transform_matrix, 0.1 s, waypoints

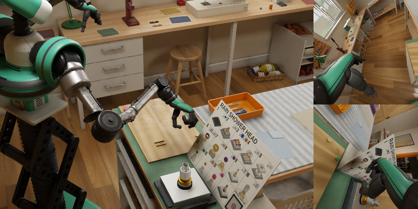R 299 -590 162, -38 -33 -86, 67 -75 -1, 15, tips 17 26 107, 17 68 108, 6 44 74, -10 40 66, -21 39 60. L 453 88 405, 0 0 -100, -100 0 0, 96, tips 15 12 123, 21 -106 124, 4 -106 125, -13 -107 122, -28 -104 102. Base. Camera -844 -1313 1189, 66 50 -56, 61 -80 0
right matrix: 0.639 0.667 -0.383 0.299 0.581 -0.745 -0.329 -0.590 -0.504 -0.012 -0.864 0.162; gripper: 0.015; thumb: 0.017 0.026 0.107; index: 0.017 0.068 0.108; middle: 0.006 0.044 0.074; ring: -0.010 0.040 0.066; little: -0.021 0.039 0.060
left matrix: -0.001 -1.000 -0.001 0.453 -1.000 0.001 0.002 0.088 -0.002 0.001 -1.000 0.405; gripper: 0.096; thumb: 0.015 0.012 0.123; index: 0.021 -0.106 0.124; middle: 0.004 -0.106 0.125; ring: -0.013 -0.107 0.122; little: -0.028 -0.104 0.102
base: 0.000 0.000 0.000

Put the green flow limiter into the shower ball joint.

right matrix: 0.411 0.856 -0.315 0.353 0.690 -0.518 -0.506 -0.589 -0.596 -0.009 -0.803 0.136; thumb: 0.018 0.026 0.106; index: 0.017 0.068 0.107; middle: 0.006 0.043 0.074; ring: -0.010 0.041 0.066
left matrix: 0.001 -1.000 -0.001 0.453 -1.000 -0.001 0.000 0.088 0.000 0.001 -1.000 0.404
